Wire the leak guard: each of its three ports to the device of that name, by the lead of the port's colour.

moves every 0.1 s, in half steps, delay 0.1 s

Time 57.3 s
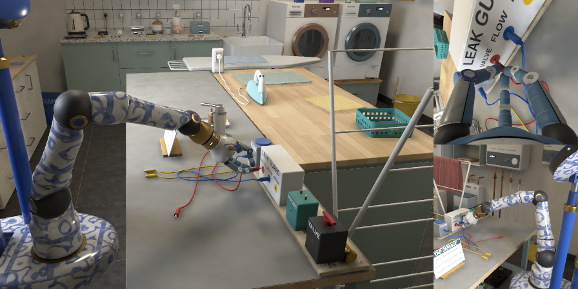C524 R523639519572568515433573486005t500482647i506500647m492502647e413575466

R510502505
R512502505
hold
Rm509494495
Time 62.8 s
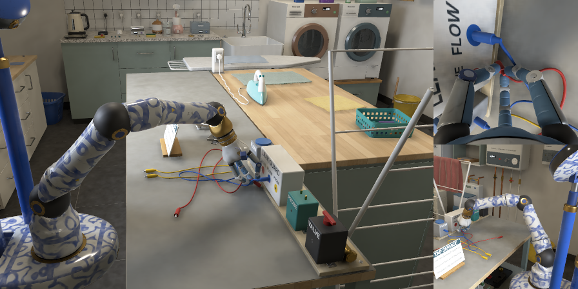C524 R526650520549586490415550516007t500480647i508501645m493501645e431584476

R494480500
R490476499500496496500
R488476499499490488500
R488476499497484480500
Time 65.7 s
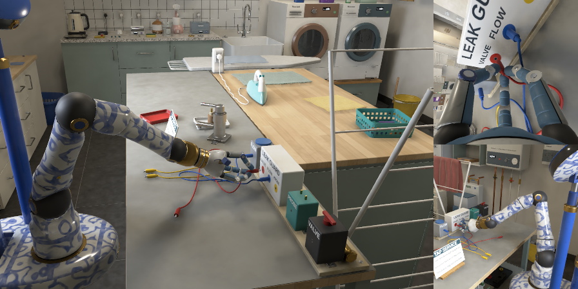C524 R522644520590539518462592492007t500480648i508501645m493501645e413575466

R510498505
R510500503
R508500502
R508500502
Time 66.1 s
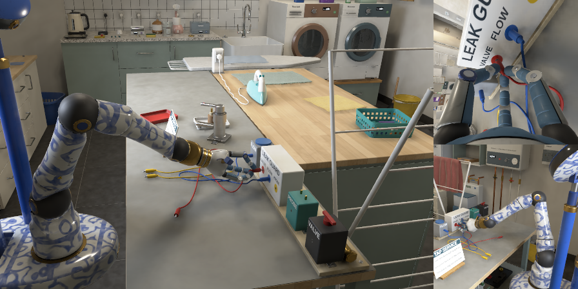C524 R524644521590539518462592492007t500480648i508501645m493501645e415575466

R506498502
hold
hold
hold
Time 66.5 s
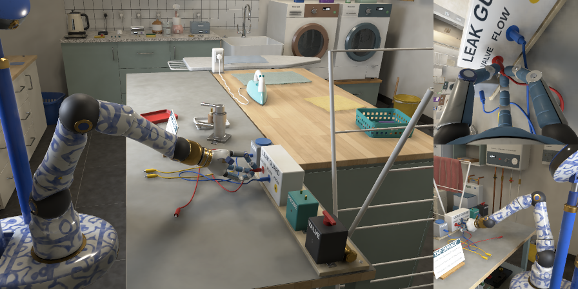C524 R525643521590539518462592492007t500480647i508501645m493501645e415576466

R506500500
R510500503
R514500503
R516500503
R518500503
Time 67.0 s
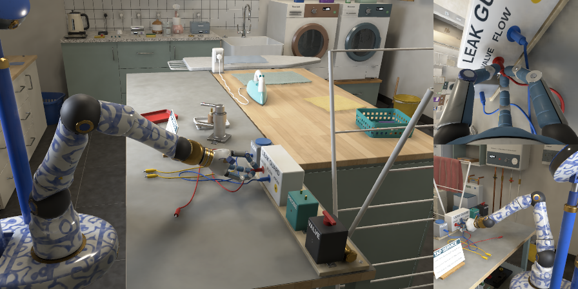C524 R526643521590539518462592492007t500480647i508501645m494501644e416576466

R518498503
R516498503
hold
hold
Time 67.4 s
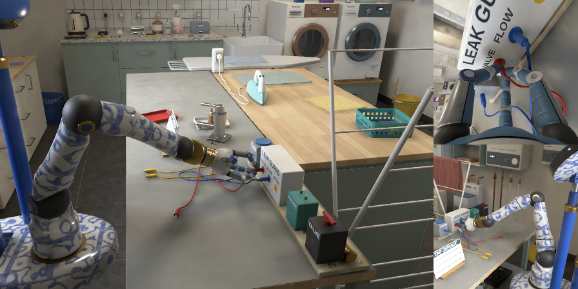C524 R527643522590539518462592492005t500481647i506503644m495503644e417576466

R512500501
Ri504503501m495503501
R504500498i512507503m487507503
R494502498500500502500i513508503m486508503
R486502495497500514500i511506502m487506502
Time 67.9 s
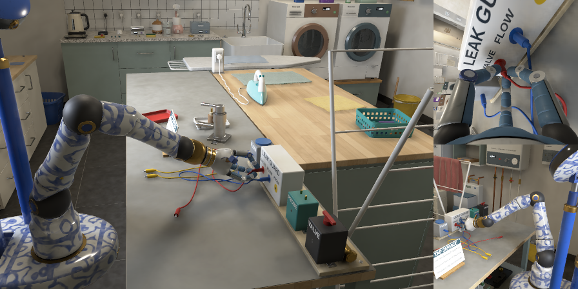C524 R527643521590539518462592492015t500482647i512507646m488507646e417576466

R480498495495500524500i504502500m497501500
R482492497495498524500m502498499
R484484497495498520500i499499500
R488480497495500518500i497498500m503498500
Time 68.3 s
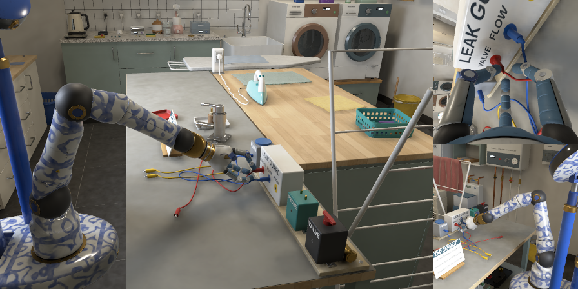C524 R524643520584552517449585489023t500483647i518511647m482510647e410571474

R492472498497500518500
R492472498497500522500t500499500
R490476497497498524500
R492486504
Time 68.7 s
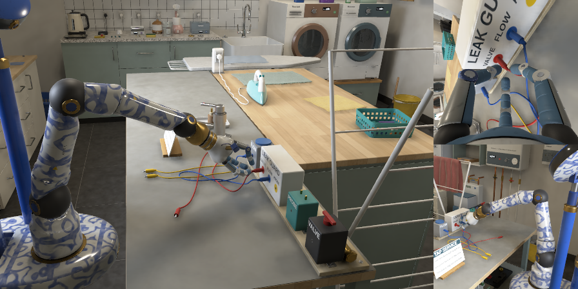C524 R521637520574565515436576487020t500482646i516509647m484509647e406570475

R498496502500498506500
hold
hold
R486492497500512500500
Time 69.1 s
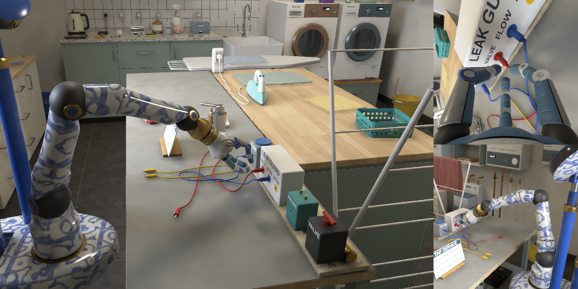C524 R521636520573567516434574486020t500482646i516509647m484509647e407570474

R472484495498526502500
R460478490498540504500
R457482484500550504500
R453488481500554504500
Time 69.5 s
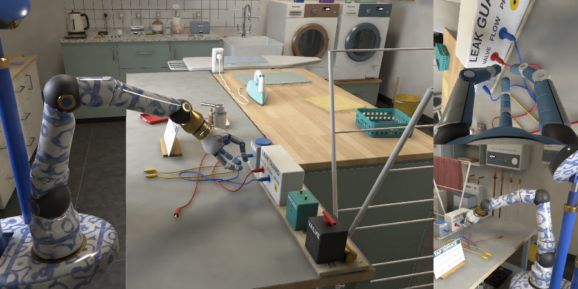C524 R514633517573568497432573503020t500482646i515509647m485509647e399567482

R451492479500556504500
R453496477500558504500
R453498477500558504500
R455502478500556504500
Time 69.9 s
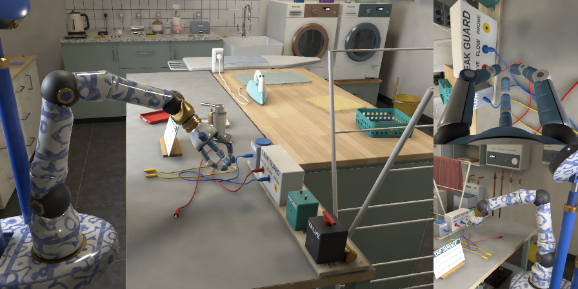C524 R504632512565570470437572530020t500482646i515509647m485509647e398567486

R455506476500556504500
R457508474502556504500
R459510474502556504500
R459512474502558504500
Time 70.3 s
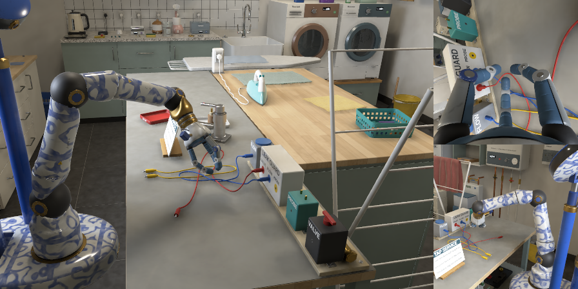C524 R494633506548571448453570554020t500482646i515509647m485509647e404568488

R459514474502558504500
R459516472502556504500
R462518470502556504500
R464522470502556504500
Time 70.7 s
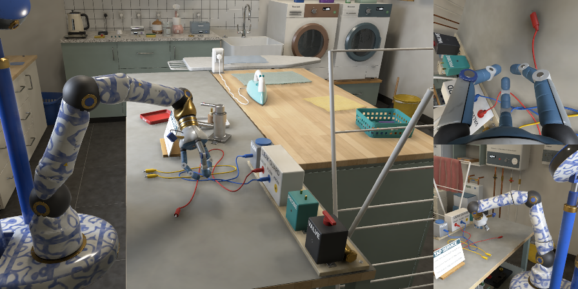C524 R485636500523573435477568569020t500482646i515509647m485509647e411571489

R466524470502556502500
R468526470504556502500
R474528471504554502500
R481530475502544502500e533516488
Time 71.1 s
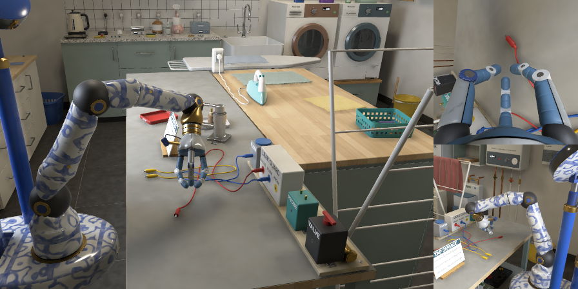C524 R477641494496575434505566575020t500482646i515509647m485509647e417574489

R489528481502532500500
R495516490500516500500
hold
hold
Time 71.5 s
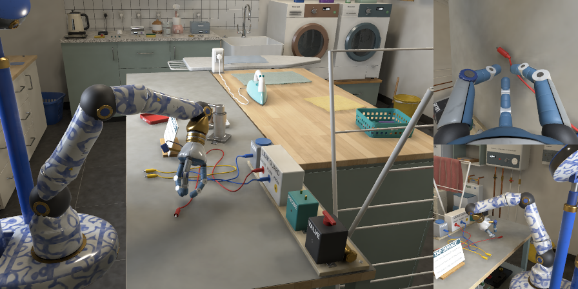C524 R475645492486575435516566573020t500482646i515509647m485509647e420576488

hold
R493506488
R485512475502498500500
R482514469502494500500
R483516473500492500500
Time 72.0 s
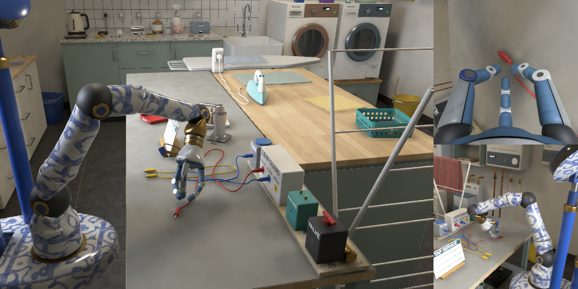C524 R473647488487575436515566574020t500482646i515509647m485509647e417574486

R485520475500494500500
R487522477500494500500
R491522483500494500500
R494522492
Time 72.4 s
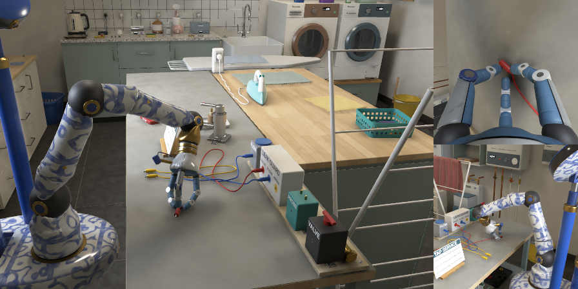C524 R470652483490575435511566574020t500482646i515509647m485509647e413572485

R498516496
R498510498m500503501
Ri501504501
Ri502506502m499506502
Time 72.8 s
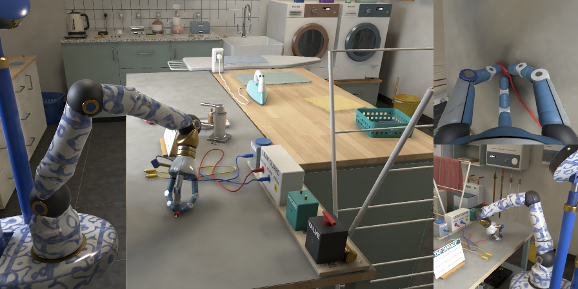C524 R470653483491575435511566574016t500482646i514505645m486504645e413572485

Ri489497498m511498499
Ri484495496m518496495
Rm516497495
Ri490500497m510500497
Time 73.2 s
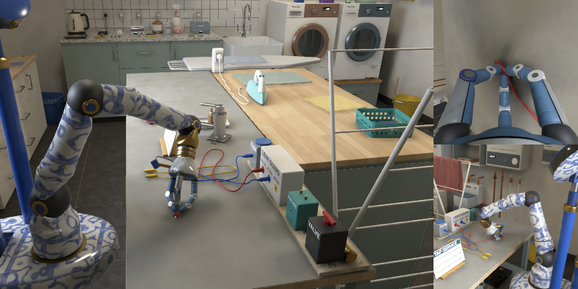C524 R470653483491575435511566574008t500482646i509501645m491501645e414572485

Rm509502497
Ri490502497
Rm509502498
Ri491502497m508502498
hold
R500502498
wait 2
R502490498
R504478498500498500500
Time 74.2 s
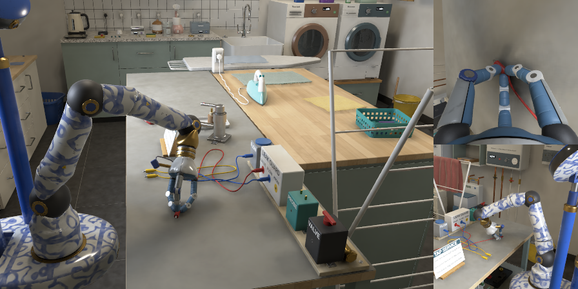C524 R470653483491575435511566574008t500482646i509502646m491501646e413572485

R512462493494488500500m510500496
R523450485488478501500i491499496m512497495
R534450472482466501500m514496495
R542456460478456499500m515496494
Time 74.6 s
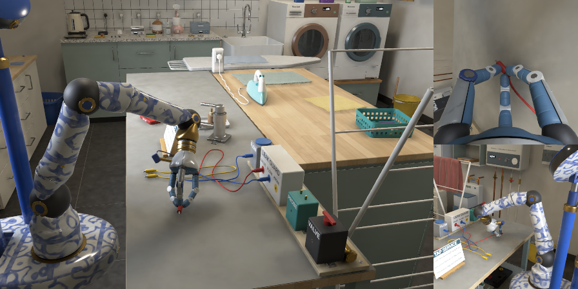C524 R474645480497572430502570572009t500482646i509503646m491503647e410570485

R549464452476452495500m515496494
R551472449476450495500i489499495
R553480445478450493500
R553484443482450491500
